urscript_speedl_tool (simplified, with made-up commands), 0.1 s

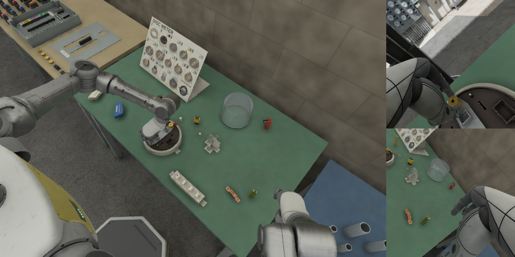R 251 732 170, 0 100 0, 23 0 97, 54, tips 11 2 134, 16 99 135, 7 47 80, -11 43 71. L -190 974 559, -1 100 0, 82 1 58, 8, tips 16 -34 134, 16 -69 135, 7 -48 71, -11 -45 64. Base. Camera 1044, 0 84 54, 100 -1 0

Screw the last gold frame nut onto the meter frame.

right: speedl(in_tool([-0.004, -0.002, 0.002, 0.00, 0.00, 0.00]), a=5)
right: rq_move(121)
right: set_thumb([0.000, 0.000, 0.000])
right: set_index([0.000, 0.000, 0.000])
right: set_middle([0.000, 0.000, 0.000])
right: set_ring([0.000, 0.000, 0.000])
left: speedl(in_tool([0.000, 0.000, 0.000, 0.00, 0.00, 0.00]), a=5)
left: rq_move(255)
left: set_thumb([0.000, 0.012, 0.007])
left: set_index([-0.008, -0.025, 0.009])
left: set_middle([0.000, 0.012, 0.015])
left: set_ring([0.000, 0.000, 0.000])
set_base([0.000, 0.000, 0.00])
